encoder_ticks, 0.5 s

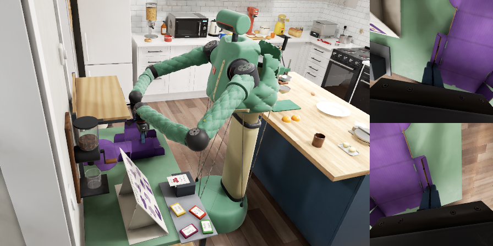R joints 57 37 -75 110 58 -104 67, 681 -133 150, 0 -21 -98, 1 -98 21, 2. L joints 67 39 -87 110 65 -97 72, 680 132 152, 0 21 -98, 1 -98 -21, 2. Torso joints 840. Base. Camera 970 1633 1194, -30 -81 -51, -95 32 6
2692,2470,1200,3295,2711,860,2810,2,2805,2486,1062,3299,2784,946,2870,2,840,0,0,2048

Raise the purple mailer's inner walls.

2611,2566,1294,3311,2783,1039,2713,0,2741,2595,1128,3319,2835,1134,2767,0,839,0,0,2048
